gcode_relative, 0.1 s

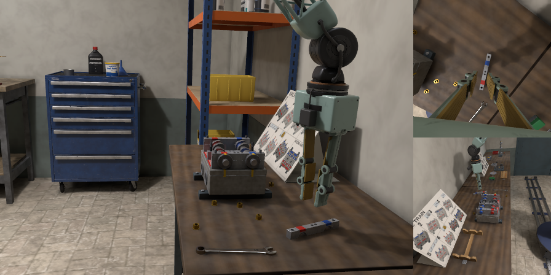R -73 -913 98, 1 1 -100, -91 -41 -2, 32. Base. Camera -879 -544 427, 96 -13 -23, -12 -99 3

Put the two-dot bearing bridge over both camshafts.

G91 G1 X-2.6 Y-1.3 Z-7.8 A-0.1 B0.1 C-0.6 S32.4
